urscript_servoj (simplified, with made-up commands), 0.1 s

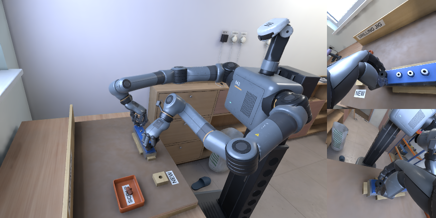R joints 76 29 -64 45 110 -112 -123, 600 -150 108, -3 -1 -100, -93 36 3, 20, tips 17 29 123, 25 66 125, 6 64 124, -14 43 57. L joints 60 36 -70 109 34 -103 114, 564 35 106, 1 -4 -100, -82 -58 1, 20, tips 17 -28 124, 25 -65 125, 6 -64 124, -14 -43 56. Torso joints 693. Base. Camera 711 678 637, -25 -85 -46, -97 22 12
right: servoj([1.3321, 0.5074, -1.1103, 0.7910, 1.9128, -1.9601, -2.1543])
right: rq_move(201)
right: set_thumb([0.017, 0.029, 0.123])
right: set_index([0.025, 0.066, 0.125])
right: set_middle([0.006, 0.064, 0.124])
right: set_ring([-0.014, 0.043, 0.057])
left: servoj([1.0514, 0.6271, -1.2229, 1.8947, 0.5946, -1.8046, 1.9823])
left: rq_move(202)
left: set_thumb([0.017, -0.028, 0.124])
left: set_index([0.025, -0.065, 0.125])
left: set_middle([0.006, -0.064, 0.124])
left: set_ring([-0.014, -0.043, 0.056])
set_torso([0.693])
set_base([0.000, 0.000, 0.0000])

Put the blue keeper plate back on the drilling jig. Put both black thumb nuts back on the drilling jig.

right: servoj([1.3283, 0.5024, -1.1113, 0.7853, 1.9081, -1.9561, -2.1603])
right: rq_move(242)
right: set_thumb([0.018, 0.038, 0.121])
right: set_index([0.024, 0.059, 0.123])
right: set_middle([0.006, 0.062, 0.124])
right: set_ring([-0.013, 0.042, 0.056])
left: servoj([1.0473, 0.6254, -1.2277, 1.8886, 0.5893, -1.7974, 1.9825])
left: rq_move(242)
left: set_thumb([0.019, -0.039, 0.121])
left: set_index([0.024, -0.057, 0.123])
left: set_middle([0.006, -0.059, 0.123])
left: set_ring([-0.013, -0.043, 0.056])
set_base([0.000, 0.000, -0.0002])
